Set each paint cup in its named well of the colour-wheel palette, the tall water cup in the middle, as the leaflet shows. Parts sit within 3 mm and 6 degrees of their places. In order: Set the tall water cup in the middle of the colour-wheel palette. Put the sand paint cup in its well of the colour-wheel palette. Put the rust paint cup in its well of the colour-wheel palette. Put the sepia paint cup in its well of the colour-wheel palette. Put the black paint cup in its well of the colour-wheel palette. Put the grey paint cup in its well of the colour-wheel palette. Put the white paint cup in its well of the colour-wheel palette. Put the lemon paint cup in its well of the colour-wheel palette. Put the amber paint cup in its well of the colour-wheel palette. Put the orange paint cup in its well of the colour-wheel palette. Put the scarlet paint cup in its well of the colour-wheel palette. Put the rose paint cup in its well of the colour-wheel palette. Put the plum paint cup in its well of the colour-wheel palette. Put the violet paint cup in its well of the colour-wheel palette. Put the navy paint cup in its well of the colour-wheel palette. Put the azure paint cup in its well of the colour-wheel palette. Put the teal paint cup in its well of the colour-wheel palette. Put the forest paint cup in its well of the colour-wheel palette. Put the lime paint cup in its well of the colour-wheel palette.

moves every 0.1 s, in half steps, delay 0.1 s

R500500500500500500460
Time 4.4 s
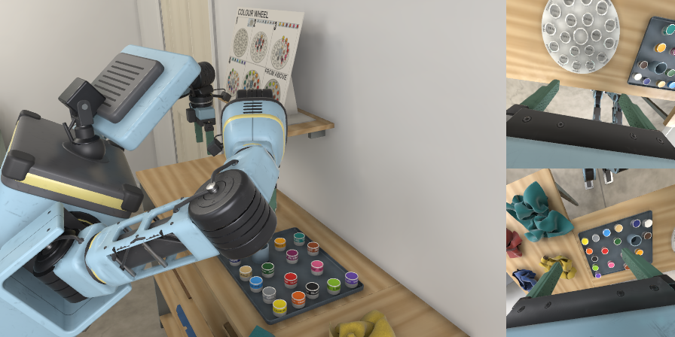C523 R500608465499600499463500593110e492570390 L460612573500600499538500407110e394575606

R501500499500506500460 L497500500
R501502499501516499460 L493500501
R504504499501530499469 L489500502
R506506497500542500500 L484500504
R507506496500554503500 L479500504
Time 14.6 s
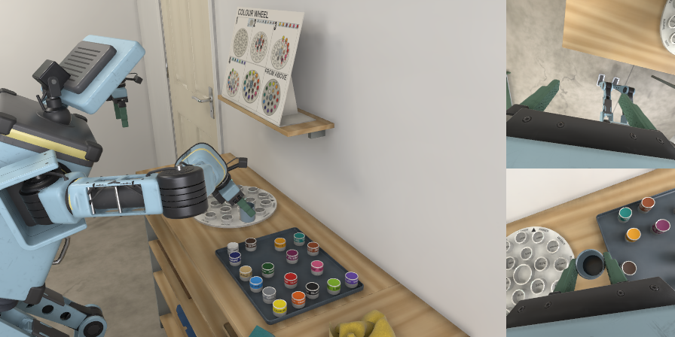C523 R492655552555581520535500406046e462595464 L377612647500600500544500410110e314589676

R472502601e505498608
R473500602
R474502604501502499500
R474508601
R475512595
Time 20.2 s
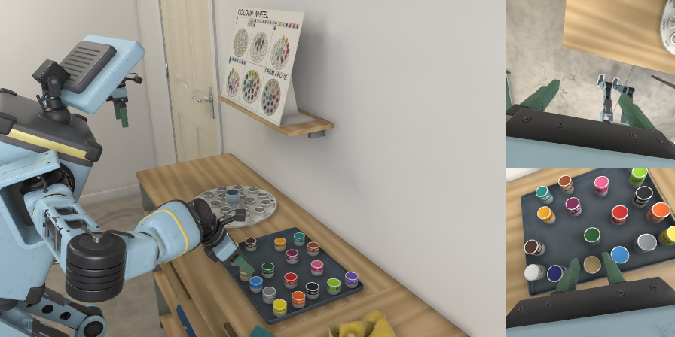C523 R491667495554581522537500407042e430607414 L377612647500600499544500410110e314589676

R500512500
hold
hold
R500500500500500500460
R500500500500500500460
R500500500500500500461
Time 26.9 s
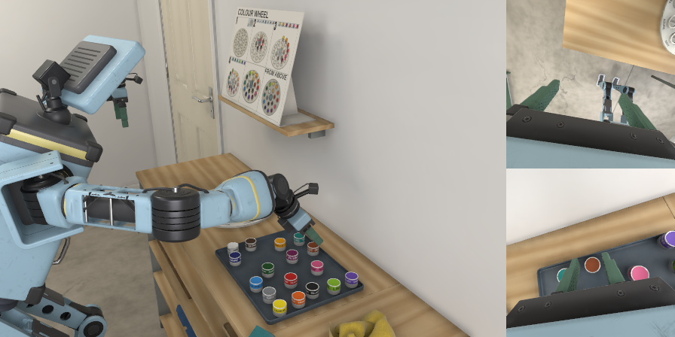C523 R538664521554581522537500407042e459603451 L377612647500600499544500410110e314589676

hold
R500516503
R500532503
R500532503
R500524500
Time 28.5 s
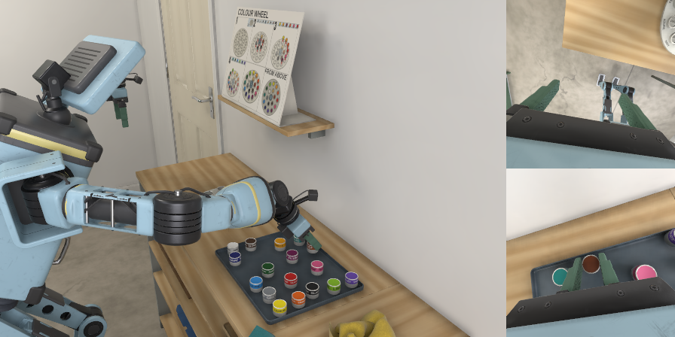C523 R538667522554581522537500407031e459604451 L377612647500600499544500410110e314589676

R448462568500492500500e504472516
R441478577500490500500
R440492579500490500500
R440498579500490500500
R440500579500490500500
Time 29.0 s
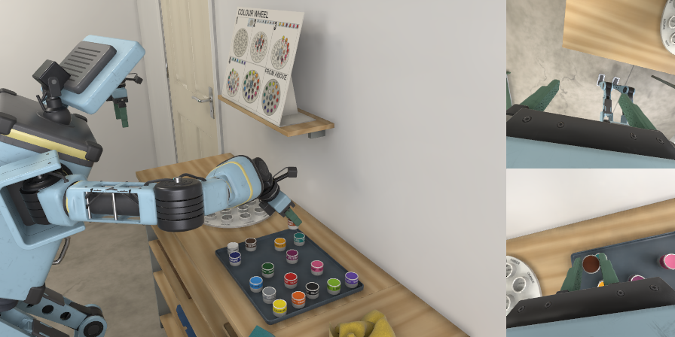C523 R524658540553581526545500411031e461599456 L377612647500600499544500410110e314589676

R438500580500490500500e511492547
R438500580500492500500e511490556
R440500579501492501500e510494557
R440500579501490501500e508498558
R440502579500490500500e507500562
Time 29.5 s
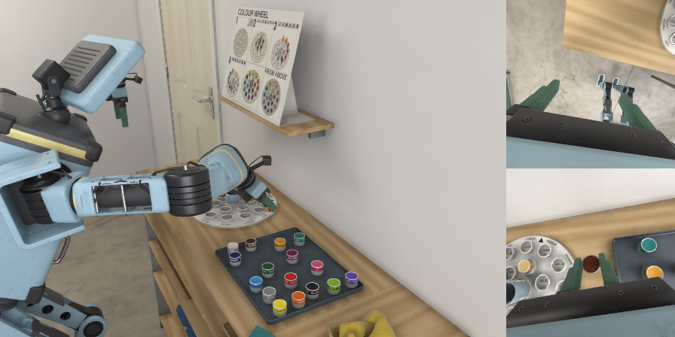C523 R507658562550581531552500415031e464598470 L377612647500600499544500410110e314589676

R440502579500490500500e504498565
R438506580500490500500
R448514568500492500500
R462528550500494500500
R478522529500496500500
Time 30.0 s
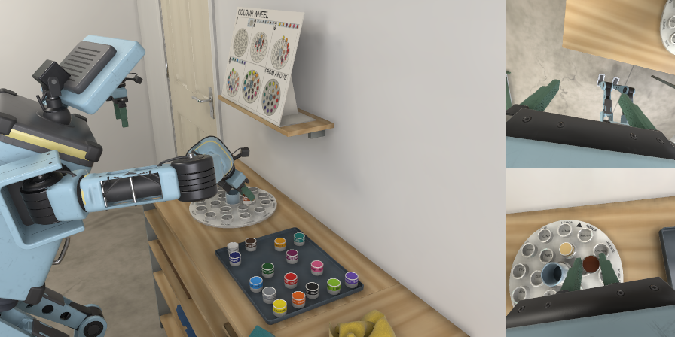C523 R490660583547581535560500420031e465599487 L377612647500600499544500410110e314589676

R491512511
R499502501
hold
hold
hold
R501510499
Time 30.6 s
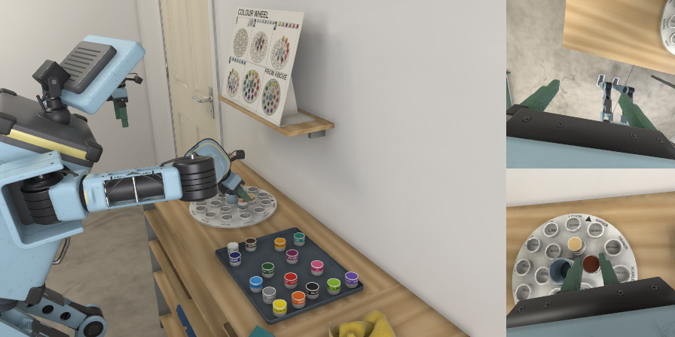C523 R487663586546581536561500421031e464601491 L377612647500600499544500410110e314589676

R501522499
R500530500
R500528500
R500516500e500502503
hold
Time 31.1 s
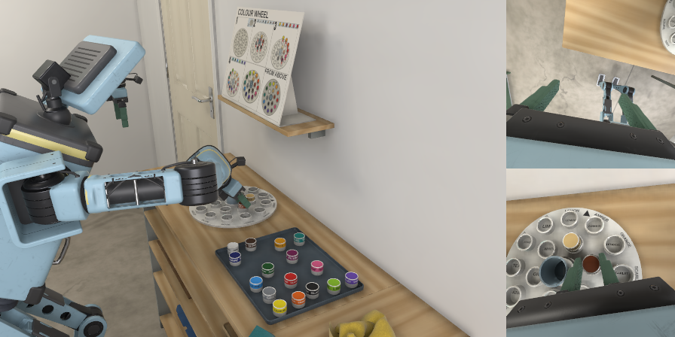C523 R487669586546581536561500421031e464604491 L377612647500600499544500410110e314589676

R500502500
hold
R500502500500500500511
hold
hold
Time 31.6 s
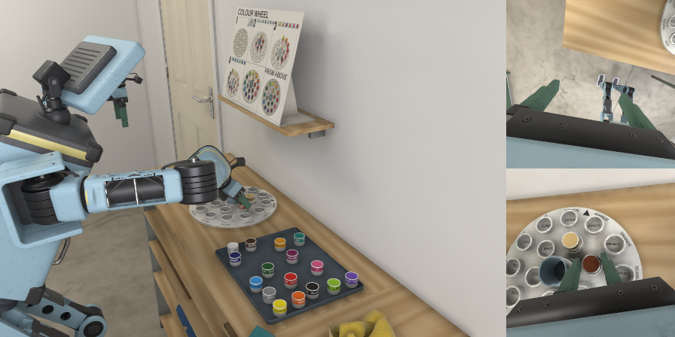C523 R487669586547581536561500421042e464604491 L377612647500600499544500410110e314589676

hold
R500496500
R502476496
R502454487500502500500
R504452458500506500500
R508460429500508500500
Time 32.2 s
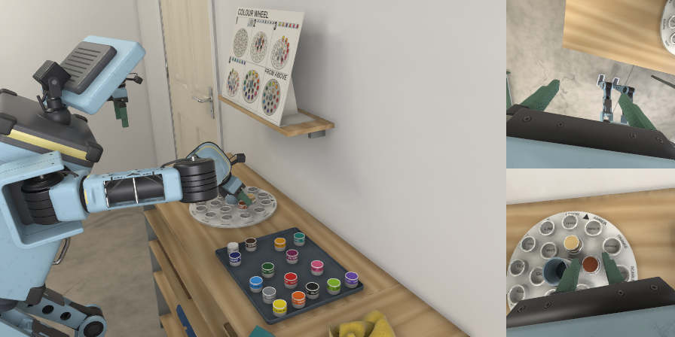C523 R488664585547581535560500420042e465601490 L377612647500600499544500410110e314589676

R513476411500508500500e498482419
R513488406500508500500e494488415
R511498404499510501500e490494416
R511498404500510500500e484498413
R511500404500510500500e480502415
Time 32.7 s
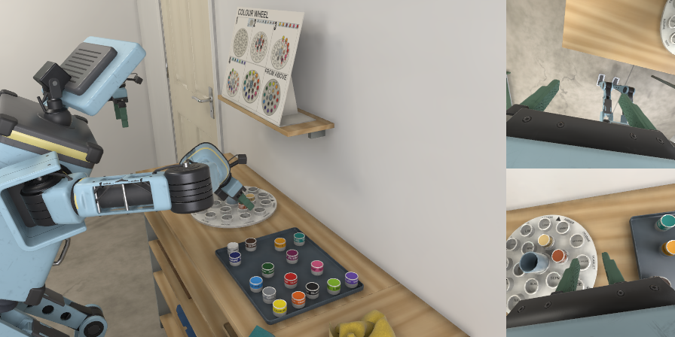C523 R491658561550581531554500416042e463597468 L377612647500600499544500410110e315589676

R511506404499510501500e476506416
R513508406499510501500e471506417
R511514410500510500500e468510425
R508524429500508500500
R506528456500506500500
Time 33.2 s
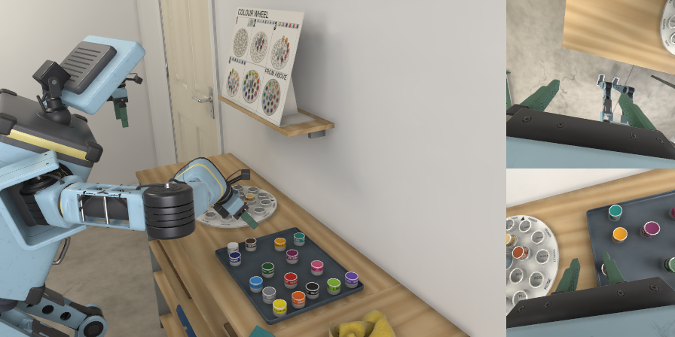C523 R494659535552581527546500411042e456599445 L377612647500600499544499410110e314589676

R503520480
hold
hold
hold
R499516499
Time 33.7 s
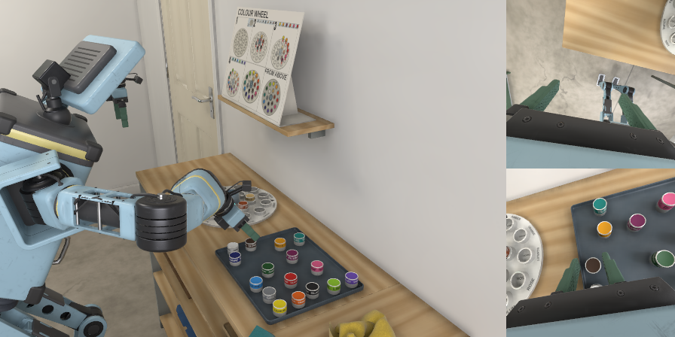C523 R495663529553581526543500410042e454601440 L377612647500600499544500410110e314589676

R499530499
R499532499
R500524500
R500512500
R500504500
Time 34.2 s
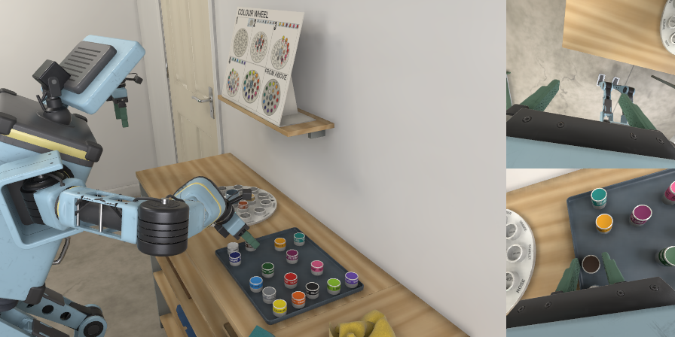C523 R494670529553581525543500410042e454604441 L377612647500600499544500410110e314589676

hold
R500500500500500500460
R500500500500500500460
R500500500500500500460
R500500500500500500468
R500496500
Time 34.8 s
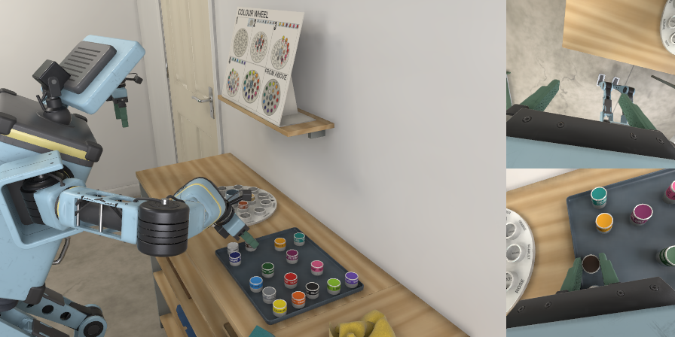C523 R494670529553581526543500410031e454604441 L377612647500600499544500410110e314589676

R498474504
R495452513500498500500e501476504
R485450539500496500500e512470524
R474456569500496500500e525474553
R466470587500496500500e532480575
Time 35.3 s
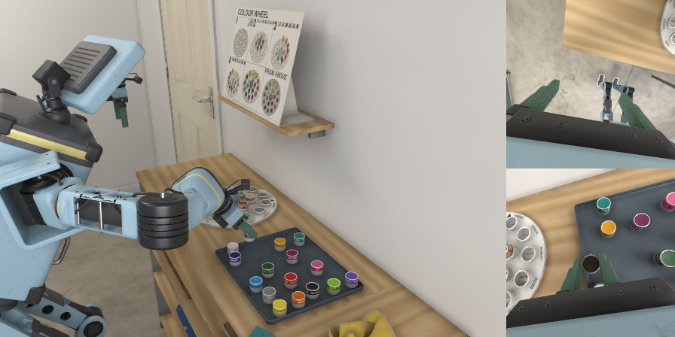C523 R493662533553581526545500411031e455600443 L377612647500600500544500410110e314589676

R465486591500496500500e531486586
R465494594500496500500
R465498591500494500500
R465500591500494500500
R463502592500496500500e511498591
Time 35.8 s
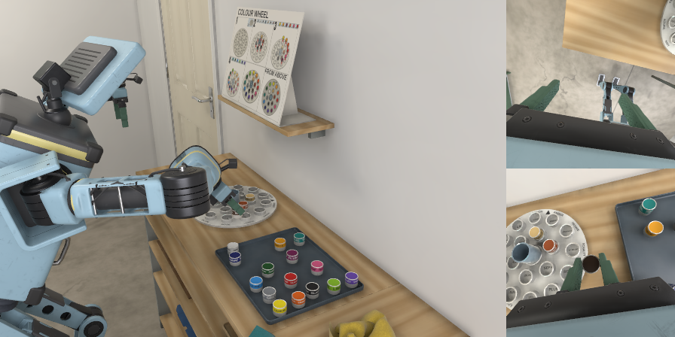C523 R483658558551581528548500413031e463597466 L377612647500600500544500410110e315589676

R463506592500496500500e506500594
R466512590500494500500e500504588
R474520569e496512572
R482524545e497514544
R489520521503498500500
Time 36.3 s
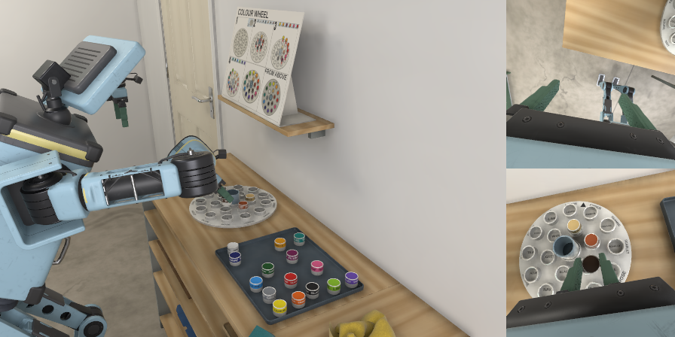C523 R474660581550581530552500415031e464598491 L377612647500600499544500410110e314589676

hold
hold
hold
R501512499
R501524499
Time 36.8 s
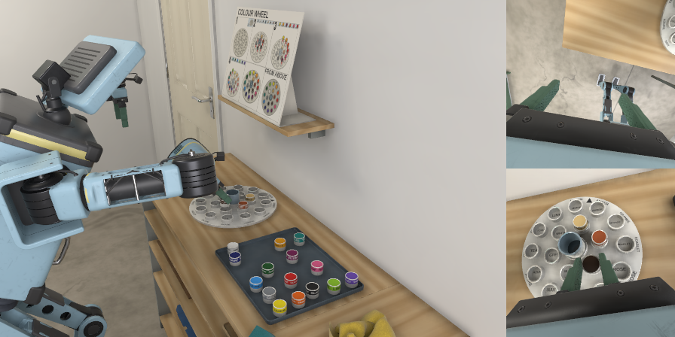C523 R473663584550581532553501415031e464600493 L377612647500600499544500410110e314589676

R503528500
R501526501499500499500
R500516500
R500504500500500500500
hold
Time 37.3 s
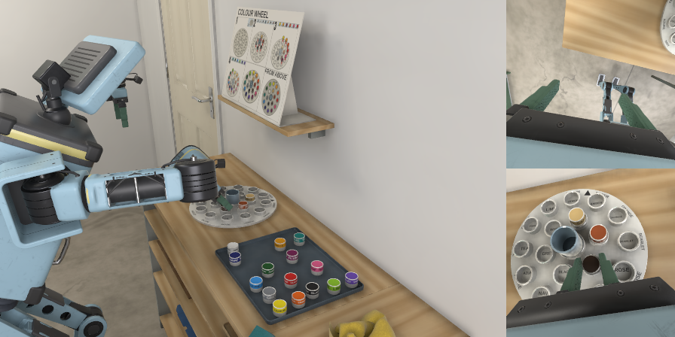C523 R473669584550581531553500415031e464604494 L377612647500600499544500410110e314589676

hold
R500502500500500500511
hold
hold
hold
R500484500
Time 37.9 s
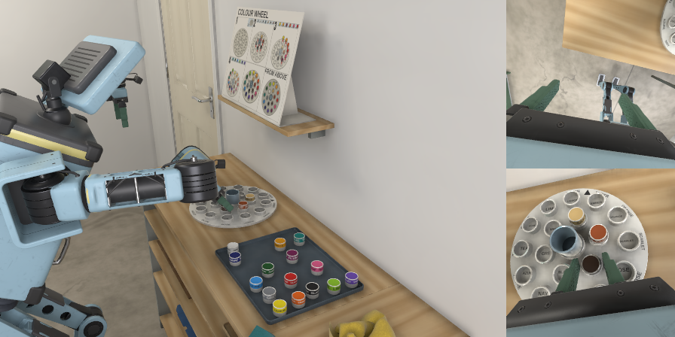C523 R473669584550581531553500415042e464604494 L377612647500600499544500410110e314589676

R500458497500502500500
R512444478500504500500e501462475
R530448444500506500500e502460443
R543464421500506500500
R549482410500506500500
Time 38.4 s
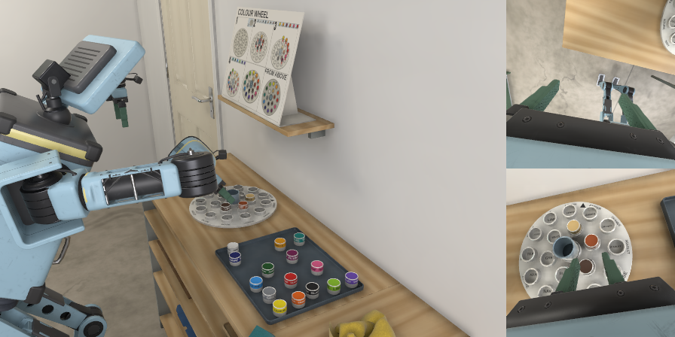C523 R476659578551581530550500414042e464597487 L377612647500600499544499410110e314589676

R551496405499508501500
R552500404499508501500e489500406
R549502407500508500500e484498413
R549500407500508500500e478504416
R551500405500508500500e474508417
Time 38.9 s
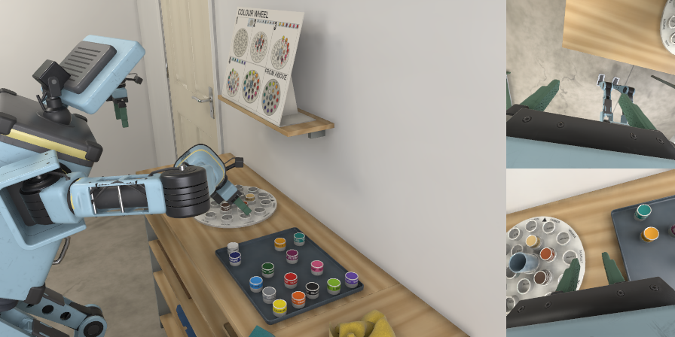C523 R490657552553581526544500410042e462597462 L377612647500600499544500410110e314589676

R551502405500508500500e471506423
R551504405500508500500e468508425
R552502404500508500500e465510431
R551502405500508500500e465510437
R551502405500508500500e464508441
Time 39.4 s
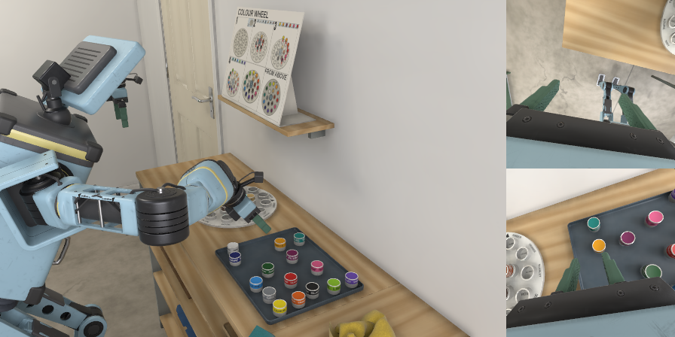C523 R504657526554581522537500407042e454599440 L377612647500600499544500410110e314589676

R551502405500508500500e466508449
R551500405499508499500
R549502407499508499500
R551502405500508500500
R551504405500508500500
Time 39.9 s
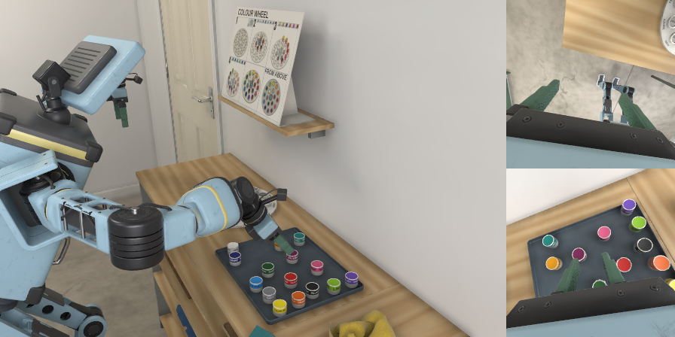C523 R519658500556581518530500405042e444602427 L377612647500600499544500410110e314589676

R550510404500508500500
R542520419500506500500
R531528443500504500500e497500494
R518526467500504500500
R507512487
